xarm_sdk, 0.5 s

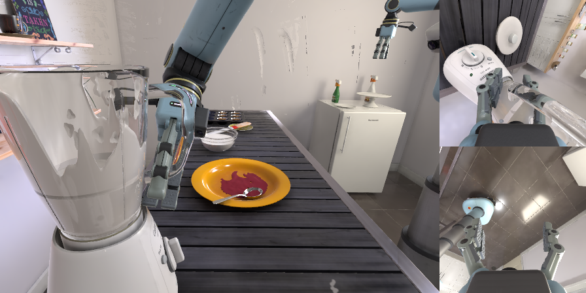R 369 -585 374, 0 0 -100, 0 -100 0, 104. L 301 721 206, -45 59 -67, -59 37 72, 42. Camera 68 848 374, 65 -66 -36, -71 -71 1
right.set_servo_cartesian([369.3, -585.3, 374.0, -180.0, 0.0, 0.0])
right.set_gripper_position(850)
left.set_servo_cartesian([301.0, 721.4, 205.7, 133.0, 10.3, -133.2])
left.set_gripper_position(343)

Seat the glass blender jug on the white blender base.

right.set_servo_cartesian([369.3, -585.5, 374.1, -180.0, 0.0, 0.0])
left.set_servo_cartesian([307.4, 712.2, 214.7, 133.0, 10.3, -133.2])
